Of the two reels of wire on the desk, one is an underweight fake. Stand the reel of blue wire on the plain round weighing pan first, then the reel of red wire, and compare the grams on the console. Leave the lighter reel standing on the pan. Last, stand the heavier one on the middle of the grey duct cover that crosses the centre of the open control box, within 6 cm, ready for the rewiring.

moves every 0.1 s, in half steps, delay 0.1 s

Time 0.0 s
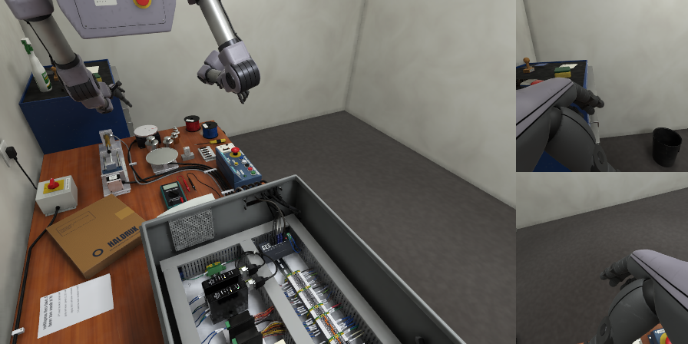C536 R471626589475575561595532500096t515488623i526605624m505606625r484606622l460602603e488574484 L331644609535577554558528423096t515512623i526395624m505394625r484394622l460398603e351586494

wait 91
L494498497500498500500
L475496489502490500500
L448490474504478501500
L419482455506466499500
L394476432507456497500
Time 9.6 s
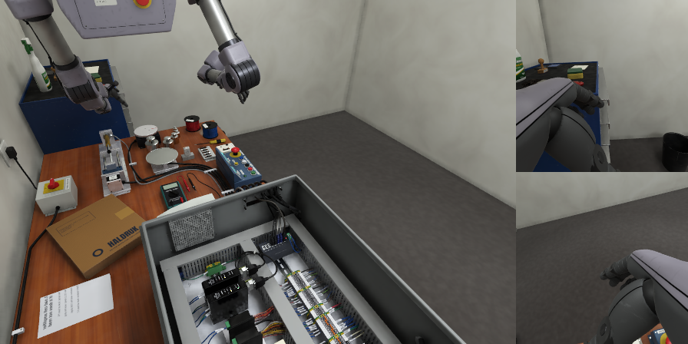C536 R472626589475575561595532500096t515488623i526605624m505606625r484606622l460602603e488574484 L324642606529576559565529430096t515512623i526395624m505394625r484394622l460398603e351587492

L380470411509450496500
L374462388509442494500
L377458368508440491500
L393458359506442487500
L410458356505444483500
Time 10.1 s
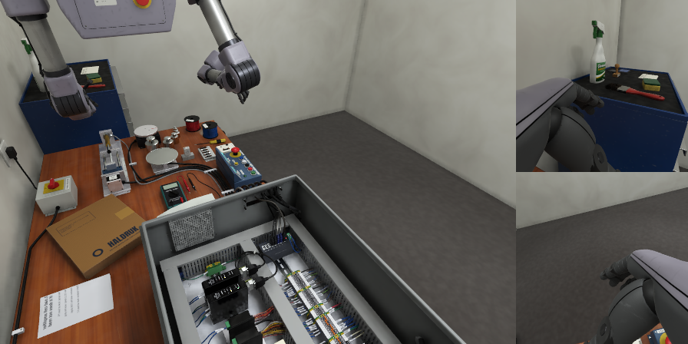C536 R472626589475575561595532500096t515488623i526605624m505606625r484606622l460602603e489574485 L292634579503570571591528469096t515512623i526395624m505394625r484394622l460398603e351590472

L430460357504448478500
L454466370502458476500
L474472386500466476500
L486478406500474478500
L496484430499480482500
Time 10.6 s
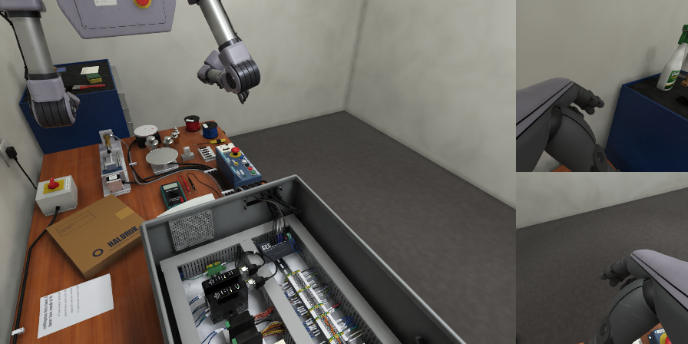C536 R471626589475575561595532500096t515488623i526605624m505606625r484606622l460602603e489574485 L278625546490570571599508506096t515512623i526395624m505394625r484394622l460398603e352588448

L502490454498488487500
L505494474499494492500
hold
L500500498
hold
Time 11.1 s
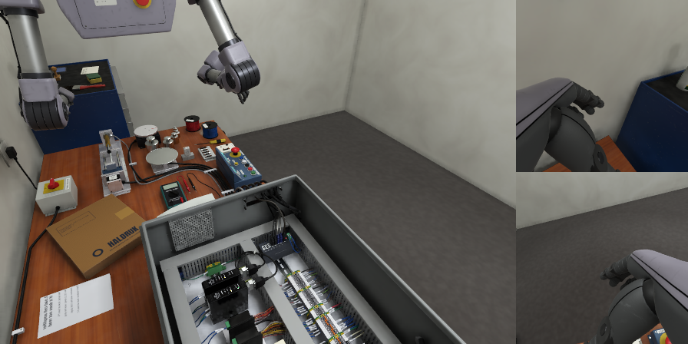C536 R471626589475575561595532500096t515488623i526605624m505606625r484606622l460602603e489574484 L279623538490571570599500514096t515512623i526395624m505394625r484394622l460398603e353585439

hold
hold
hold
hold
B500499500
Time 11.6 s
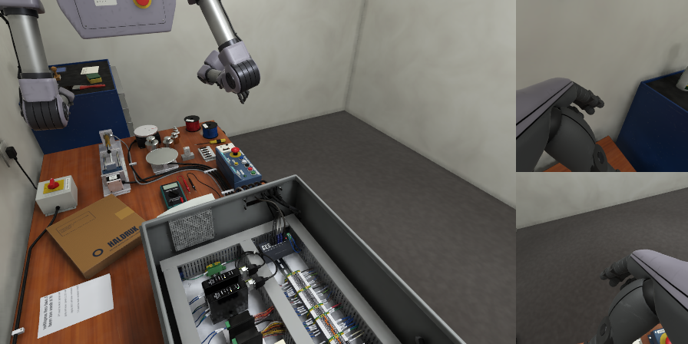C536 R471626589475575561595532500096t515488623i526605624m505606625r484606622l460602603e488574485 L279623538490571570599500514096t515512623i526395624m505394625r484394622l460398603e353585439

B500495500
L500500500 B499489501
B498482502
B497476502
B497470503
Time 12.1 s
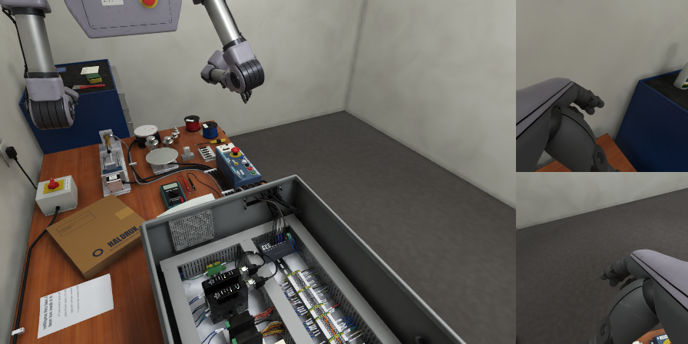C536 R476626591475575561595532500096t515488623i526605624m505606625r484606622l460602603e492574486 L283623539490571570599500514096t515512623i526395624m505394625r484394622l460398603e356585441

B496463503
L504500503500498500500 B496457504
L502500500 B495451504
B495447505
B495443505
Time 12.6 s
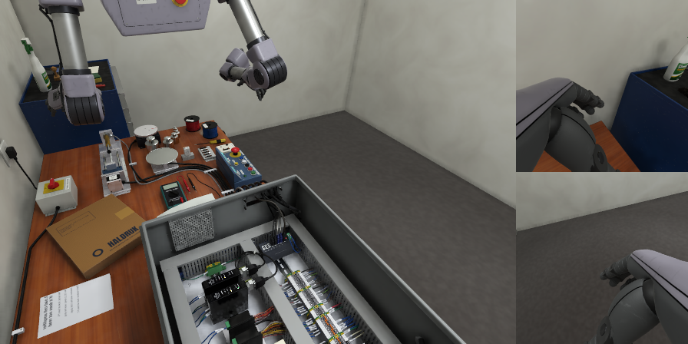C536 R495626600474575561595532501096t515488623i526605624m505606625r484606622l460602603e511574494 L303623545489571570599500516096t515512623i526395624m505394625r484394622l460398603e376585447

B494439506
B493433506
B493430506
L500500500 B493428506
B493426507
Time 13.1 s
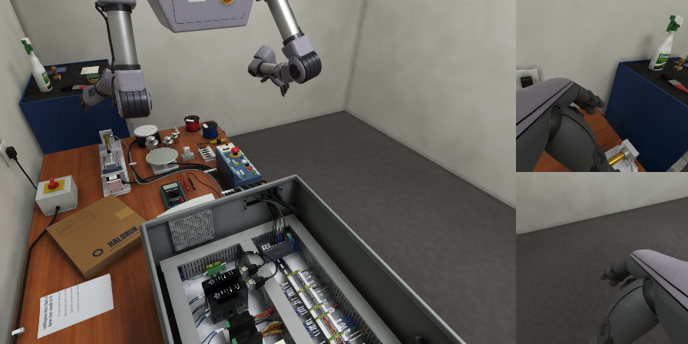C536 R524626613473575560595532503096t515488623i526605624m505606625r484606622l460602603e541574508 L333623555487571570598500518096t515512623i526395624m505394625r484394622l460398603e407585458

B493425507
B493424507
B493424507
B493423507
B493424507
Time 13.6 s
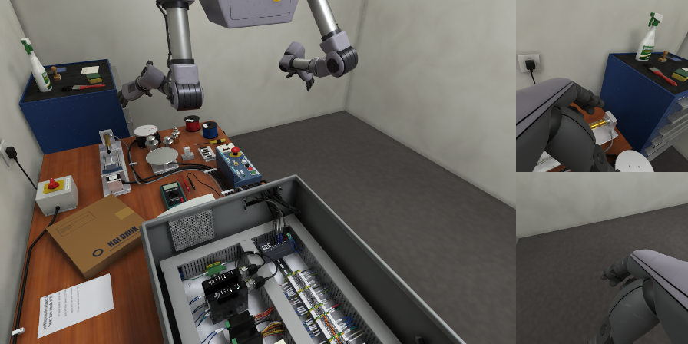C536 R557626631471575560595532506096t515488623i526605624m505606625r484606622l460602603e577574525 L368623567485571569598500521096t515512623i526395624m505394625r484394622l460398603e444585472

B493426507
B493427507
B493430506
B493433506
B494437506
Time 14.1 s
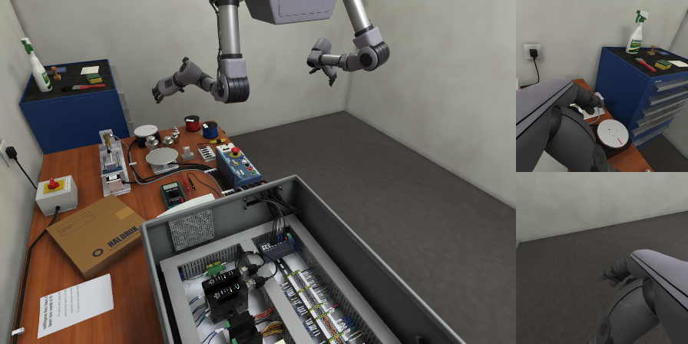C536 R589626648470575559594532508096t515488623i526605624m505606625r484606622l460602603e612574543 L401623580484571569597500523096t515512623i526395624m505394625r484394622l460398603e480585487

B494440505
B495445505
B495450504
B496455504
B496461503
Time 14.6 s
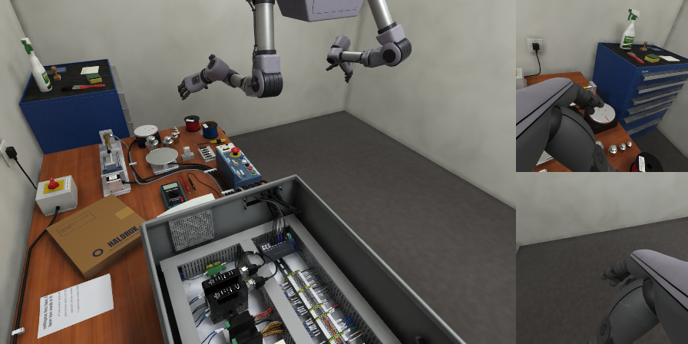C536 R613626661469575558594532510096t515488623i526605624m505606625r484606622l460602603e639574558 L427623590482571569597500525096t515512623i526395624m505394625r484394622l460398603e508585499

B497468503
B497474503
B498481502
B499486501
hold
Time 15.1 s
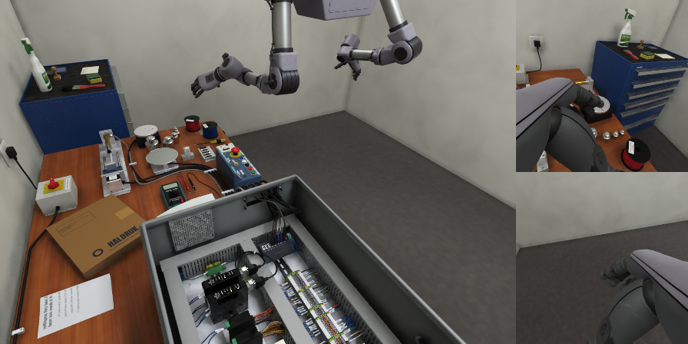C536 R625626668468575558594532511096t515488623i526605624m505606625r484606622l460602603e653574566 L439623595482571568597500526096t515512623i526395624m505394625r484394622l460398603e523585506

hold
hold
hold
hold
hold
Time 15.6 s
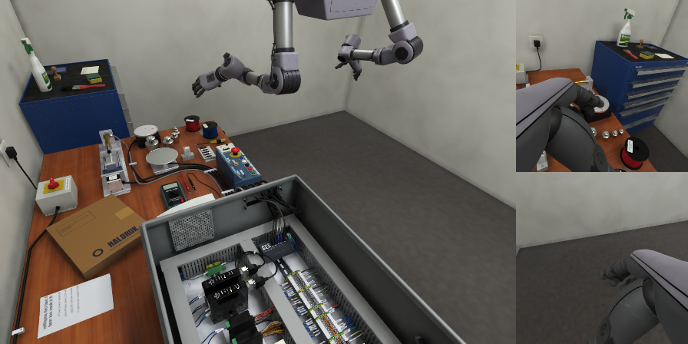C536 R625626669468575558594532511096t515488623i526605624m505606625r484606622l460602603e654574567 L440623596482571568597500526096t515512623i526395624m505394625r484394622l460398603e525585507

hold
hold
hold
hold
R500506500e500506500 L500506500e500506500
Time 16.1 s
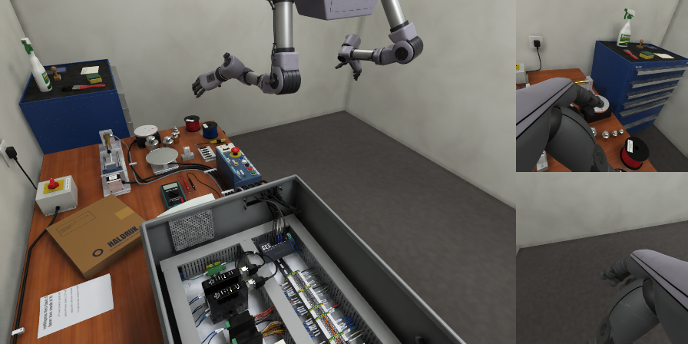C536 R625626669468575558594532511096t515488623i526605624m505606625r484606622l460602603e654574567 L440623596482571568597500526096t515512623i526395624m505394625r484394622l460398603e525585507

R500518500e500518500 L500518500e500518500
R500532500e500534500 L500532500e500534500
R500544500e500542500 L500544500e500542500
R500552500e496546499 L500554500e500544500
R500554500e496546499 L500554500e500544500
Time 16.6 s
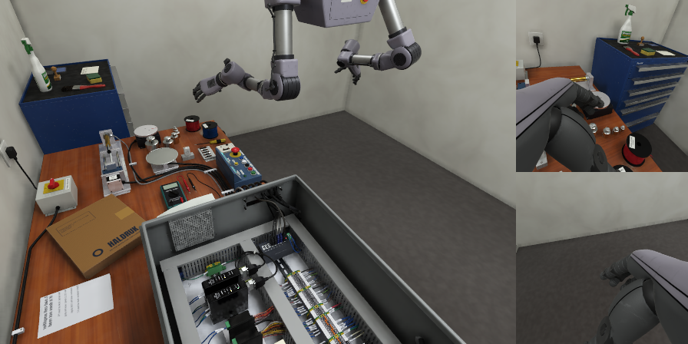C536 R626634669468575558594532511096t515488623i526605624m505606625r484606622l460602603e654580567 L440631596482571568597500526096t515512623i526395624m505394625r484394622l460398603e525591507

R500548500e498546500 L500548500e500544500
R500542500e500542500 L500540500e500542500
R500542500e500542500 L500542500e500542500
R500542500e500542500 L500542500e500542500
R500542500e500542500 L500544500e500544500
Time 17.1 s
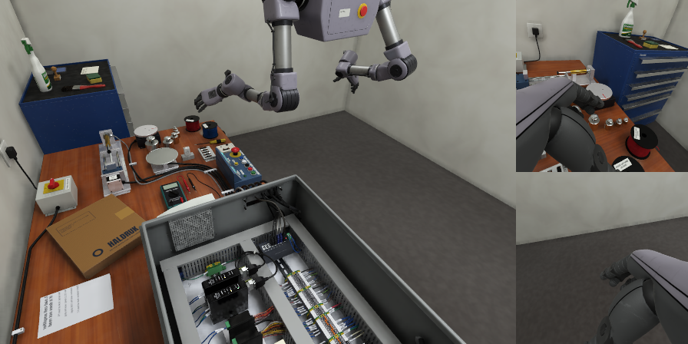C536 R625646669468575558594532511096t515488623i526605624m505606625r484606622l460602603e654591567 L440643596482571568597500526096t515512623i526395624m505394625r484394622l460398603e525602507

R500542500e500542500 L500542500e500542500
R500542500e500542500 L500542500e500544500
R500542500e500542500 L500542500e500542500
R500540500e500542500 L500540500e500542500
R500540500e502542500 L500538500e500542500
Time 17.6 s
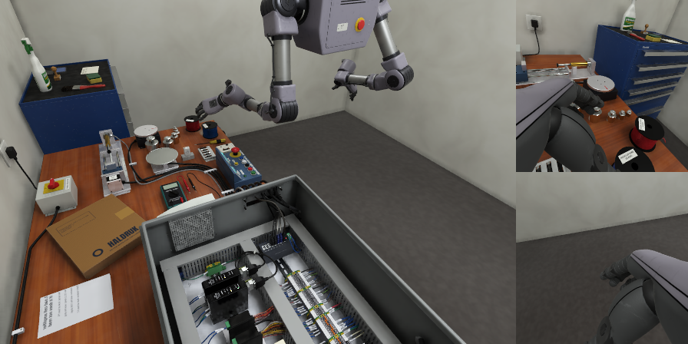C536 R625657669468575558594532511096t515488623i526605624m505606625r484606622l460602603e654602567 L440654596482571568597500526096t515512623i526395624m505394625r484394622l460398603e525614507

R500540500e502542500 L500538500e500544500
R500534500e504542501 L500534500e500544498
R500520500e504530501 L500522500e500532498
R500508500 L500510500
hold
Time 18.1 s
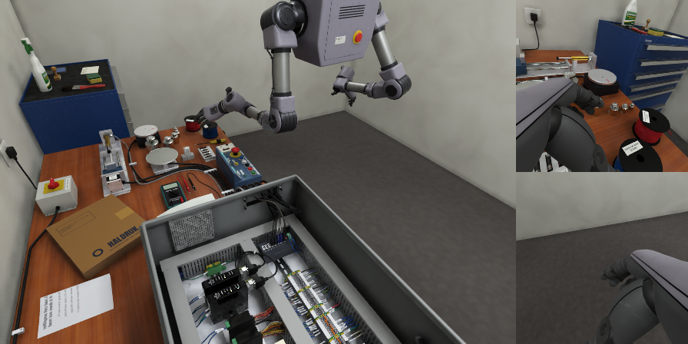C536 R625665669468575558594532511096t515488623i526605624m505606625r484606622l460602603e654613567 L440662596482571568597500526096t515512623i526395624m505394625r484394622l460398603e525624507

hold
hold
hold
hold
hold
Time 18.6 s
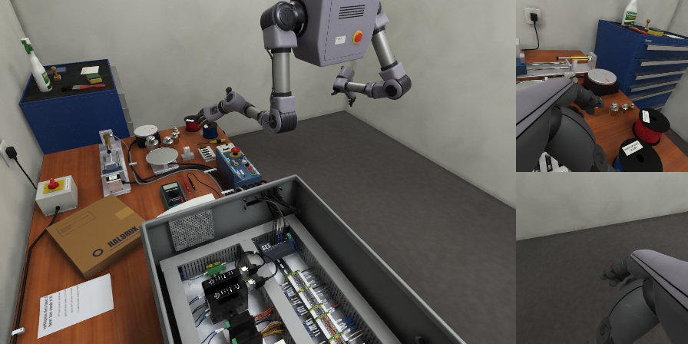C536 R625665669468575558594532511096t515488623i526605624m505606625r484606622l460602603e654613567 L440662596482571568597500526096t515512623i526395624m505394625r484394622l460398603e525624507

hold
hold
hold
hold
hold
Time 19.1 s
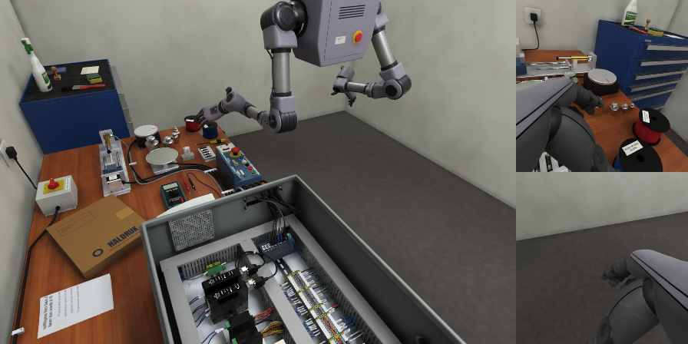C536 R625665669468575558594532511096t515488623i526605624m505606625r484606622l460602603e654613567 L440662596482571568597500526096t515512623i526395624m505394625r484394622l460398603e525624507

R501500514502494498500 L498514512
R503500531505488495500 L495528526
R504498547508482491500 L494546544
R505498554510478490500 L492558553
R504498543510480492500 L493552550500502500500
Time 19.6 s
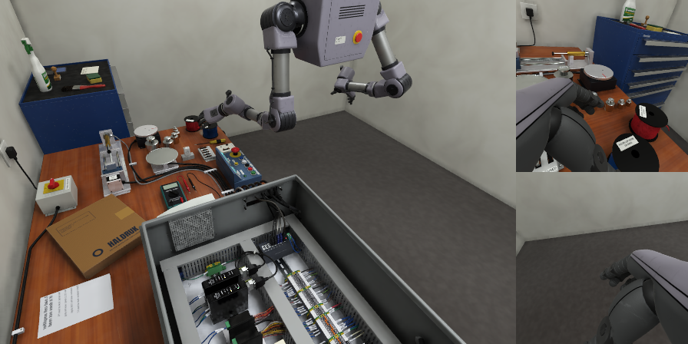C536 R626665676466574558594527521096t515488623i526605624m505606625r484606622l460602603e657613571 L439669602482571568597500526096t515512623i526395624m505394625r484394622l460398603e524626513

R503498529507486493500 L496540536
R502500513505492497500 L497520516
L499506504
hold
R500500500
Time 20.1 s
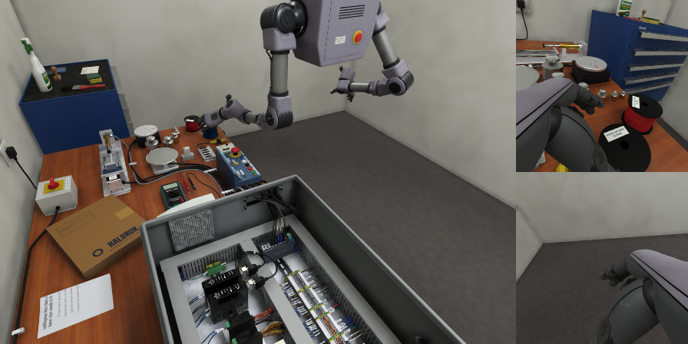C536 R626665681463573558593522531096t515488623i526605624m505606625r484606622l460602603e661612576 L438676609482571569597500525096t515512623i526395624m505394625r484394622l460398603e522628521

hold
hold
hold
hold
hold
